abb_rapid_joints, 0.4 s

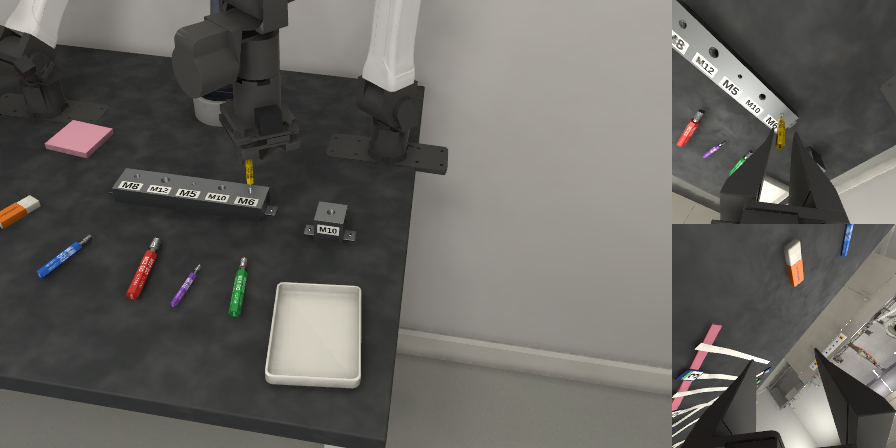R joints -17 -48 149 31 76 31, 292 -302 106, 75 3 -66, 43 74 53, 75. L joints 37 -2 113 68 91 71, 238 118 90, 2 1 -100, -56 83 0, 25. Camera 916 328 585, -74 -9 -66, -16 99 4
T_ROB_R: MoveAbsJ [-16.6,-47.8,149.4,31.0,75.7,31.3], vmax, fine, tool0;
T_ROB_R: g_MoveTo 75.0;
T_ROB_L: MoveAbsJ [37.1,-1.6,113.0,67.9,91.2,70.9], vmax, fine, tool0;
T_ROB_L: g_MoveTo 25.0;

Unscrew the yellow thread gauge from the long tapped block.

T_ROB_L: MoveAbsJ [42.0,4.0,107.3,67.9,91.3,25.3], vmax, fine, tool0;
T_ROB_L: g_MoveTo 24.9;
